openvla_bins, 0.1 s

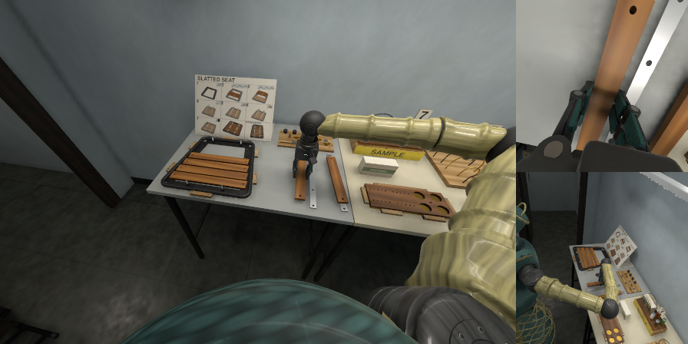R 184 0 798, 0 71 71, 98 13 -13, 38. Base. Head -18 45. Camera 593, 0 -71 -71

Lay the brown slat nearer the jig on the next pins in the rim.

126 120 121 128 130 128 65 128 128 128 128 128
